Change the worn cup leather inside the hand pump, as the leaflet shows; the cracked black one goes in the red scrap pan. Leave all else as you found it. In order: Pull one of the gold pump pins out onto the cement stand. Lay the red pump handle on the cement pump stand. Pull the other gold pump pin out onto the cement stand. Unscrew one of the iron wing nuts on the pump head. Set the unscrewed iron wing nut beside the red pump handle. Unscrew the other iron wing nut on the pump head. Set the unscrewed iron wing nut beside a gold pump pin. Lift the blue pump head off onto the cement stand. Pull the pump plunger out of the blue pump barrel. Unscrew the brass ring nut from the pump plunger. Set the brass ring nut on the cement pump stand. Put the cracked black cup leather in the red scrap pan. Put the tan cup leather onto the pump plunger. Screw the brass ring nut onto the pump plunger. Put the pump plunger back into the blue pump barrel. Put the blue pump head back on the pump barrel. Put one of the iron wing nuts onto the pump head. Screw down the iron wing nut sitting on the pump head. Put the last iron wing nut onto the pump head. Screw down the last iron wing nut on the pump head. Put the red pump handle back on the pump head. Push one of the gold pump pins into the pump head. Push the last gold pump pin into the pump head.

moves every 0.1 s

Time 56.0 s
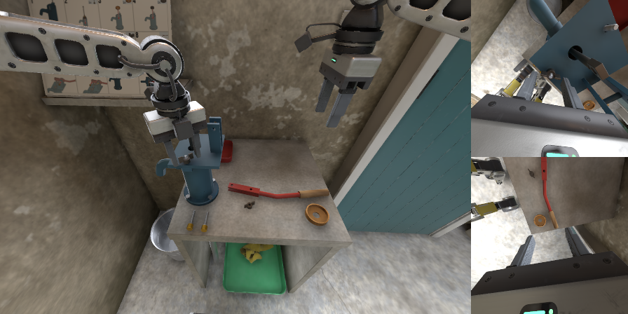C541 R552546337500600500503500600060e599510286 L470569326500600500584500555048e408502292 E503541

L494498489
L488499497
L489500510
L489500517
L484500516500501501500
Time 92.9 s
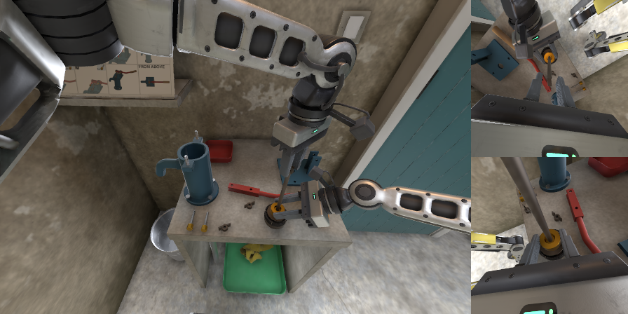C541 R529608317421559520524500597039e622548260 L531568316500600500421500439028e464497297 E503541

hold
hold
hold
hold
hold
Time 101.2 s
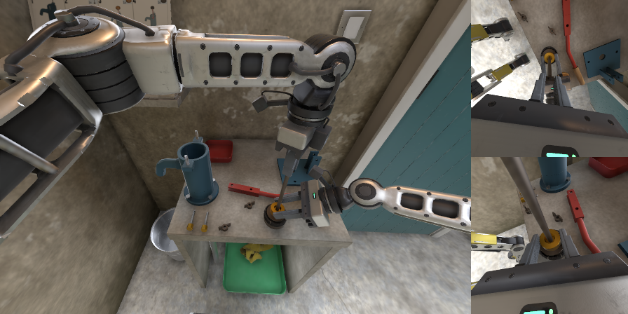C541 R529607317421559520524500597039e622548261 L531568316500600500561500579017e460513305 E503541

L500500500500552500500
L500500500500552501500
L500500500500552501500
L500500500500552500500
L500500500500553500500
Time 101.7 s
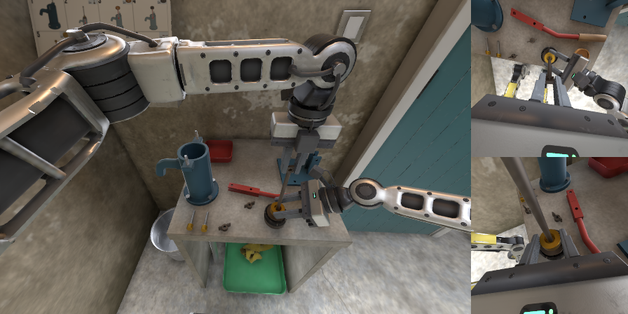C541 R529607317421559520524500597039e622548261 L531568316500600500599500483017e460516305 E503541

L500500501500553500500
L500500501500552501500
R500500499 L500500500500548501500
R500498499 L500500500500530500500
R500497499 L500500500500511500500
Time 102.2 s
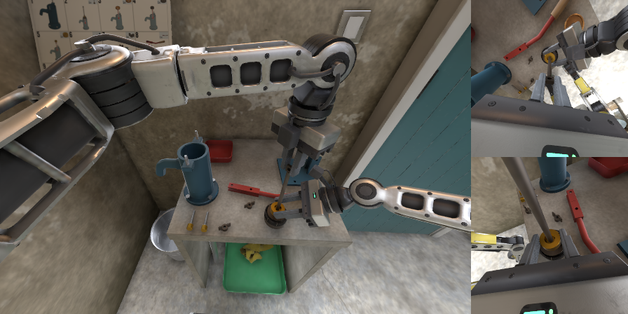C541 R529607317422559520524500597039e622548260 L531568316500600500554500416017e460519306 E503541

R500497499
hold
hold
L500500500500500500511
hold
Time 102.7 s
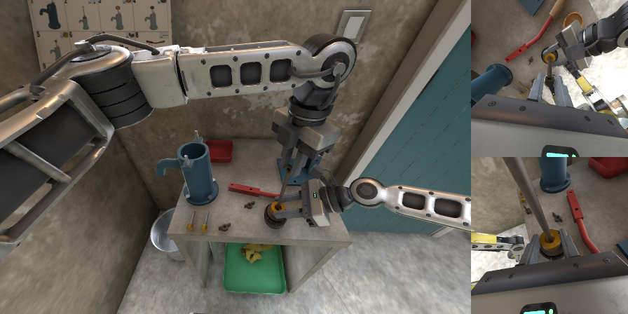C541 R529607316422559520524500597039e622547260 L531568316500600500551500414028e460519306 E503541

hold
hold
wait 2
L500488499
R500497500 L498477499e499484497
R500491500 L484477495
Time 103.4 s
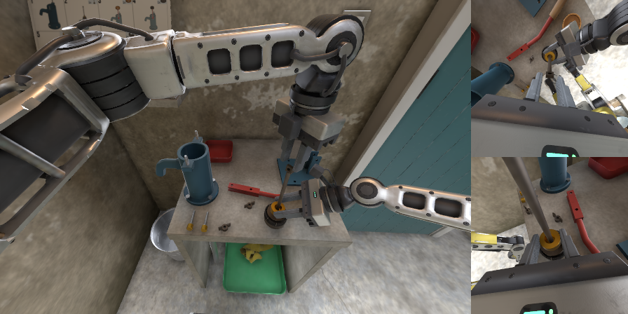C541 R529606316422559520524500597039e622547260 L530562316500600500551500414028e460515305 E503541

R500485500 L466483490
R500489500 L455490487
L452495486
L459499487
R500500500 L470500490
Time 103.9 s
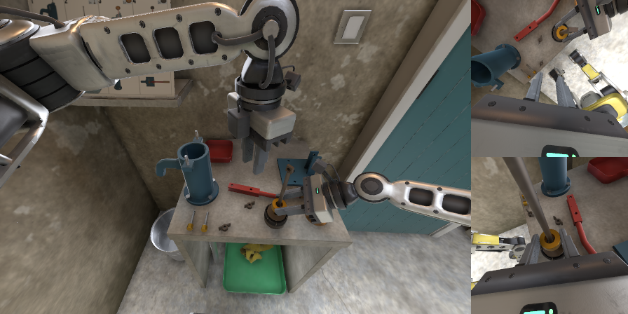C541 R530602316422559520524500597039e623545260 L507558309500600500551500414028e437513306 E503541

L484500495
hold
hold
hold
R500487500 L500500500500481500500
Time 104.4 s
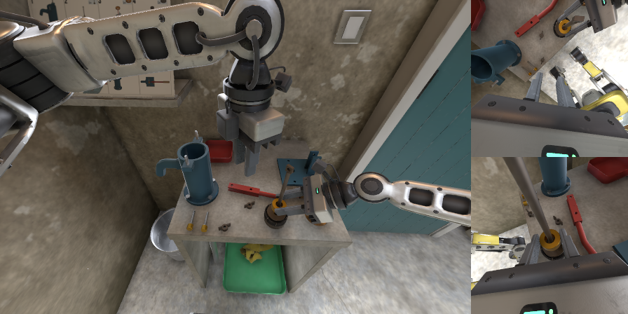C541 R529602316422559519524500597039e623545260 L505558308500600500554500416028e434513305 E503541

R500472500 L500500500500461500500
R500461500 L500500500500455500500
R500454500 L500500500500454500500e499490497
R500450500 L500500500500454500500
R500451500 L500499500500454500500
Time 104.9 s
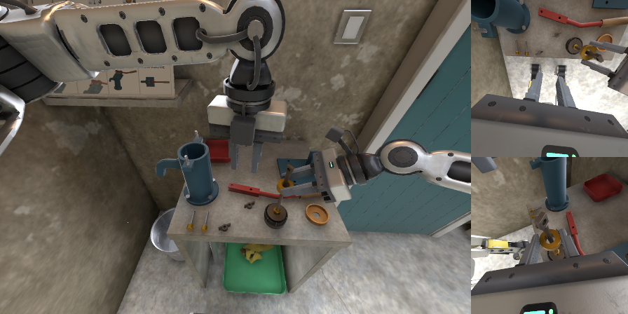C541 R530578316422559520524500597039e625538257 L505558308500600500599500486028e433509304 E503541

R499457500 L500500500500454500500
R499463500 L500500500500454500500e499489496
R500466500 L500500500500454500500
R503469499 L500499500501454500500
R514479492500504500500 L500500500501454500500
